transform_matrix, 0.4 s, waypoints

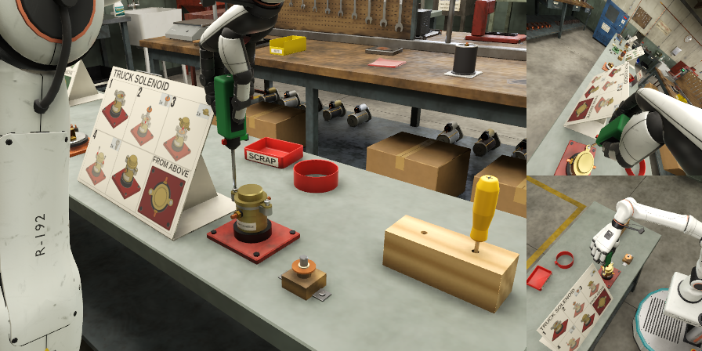R 588 163 255, 1 2 -100, 38 93 2, 36, tips 21 38 176, 29 95 178, 6 95 178, -18 90 173, -39 93 155. Base. Camera -64 -349 499, 75 51 -42, 55 -84 -4
matrix: -0.925 0.379 0.007 0.588 0.379 0.925 0.020 0.163 0.001 0.021 -1.000 0.255; gripper: 0.036; thumb: 0.021 0.038 0.176; index: 0.029 0.095 0.178; middle: 0.006 0.095 0.178; ring: -0.018 0.090 0.173; little: -0.039 0.093 0.155
base: 0.000 0.000 0.000

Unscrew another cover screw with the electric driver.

matrix: -0.926 0.378 0.002 0.588 0.378 0.926 0.017 0.162 0.005 0.016 -1.000 0.248; gripper: 0.021; thumb: 0.023 0.068 0.167; index: 0.029 0.077 0.172; middle: 0.006 0.084 0.174
